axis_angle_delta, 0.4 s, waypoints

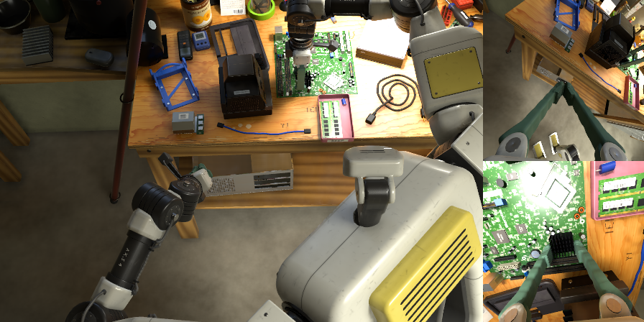R 655 -407 926, 0 0 -100, -72 69 0, 45. L 604 48 992, 46 -53 -71, -44 -83 33, 0. Camera -35 404 2258, 40 -31 -86, -70 -71 -7

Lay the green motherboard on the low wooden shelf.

right position: 0.0 0.0 0.3; gripper: 3.6
left position: 0.0 0.0 0.0; gripper: 0.0
